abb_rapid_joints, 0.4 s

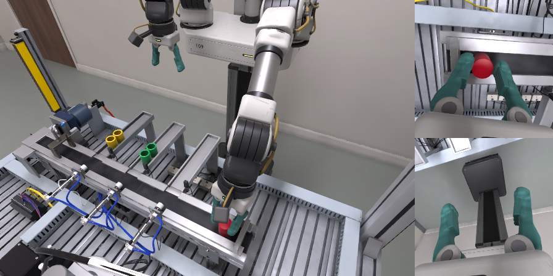R joints -15 9 1 119 0 52 16, 394 -81 1144, 0 0 -100, 0 -100 0, 72. L joints 4 74 -8 42 17 47 -25, 686 239 1002, 32 -6 -95, -18 -98 0, 26. Torso joints 795. Camera 907 331 1468, -63 -36 -69, -47 88 -3
T_ROB_R: MoveAbsJ [-15.4,9.5,0.9,118.9,-0.2,51.6,16.4], vmax, fine, tool0;
T_ROB_R: g_MoveTo 72.0;
T_ROB_L: MoveAbsJ [4.2,73.6,-7.8,42.0,16.9,47.1,-24.9], vmax, fine, tool0;
T_ROB_L: g_MoveTo 25.6;
Set_torso [795.2];

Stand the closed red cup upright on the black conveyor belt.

T_ROB_L: MoveAbsJ [4.2,73.6,-7.8,41.9,16.9,47.1,-25.0], vmax, fine, tool0;
T_ROB_L: g_MoveTo 41.7;
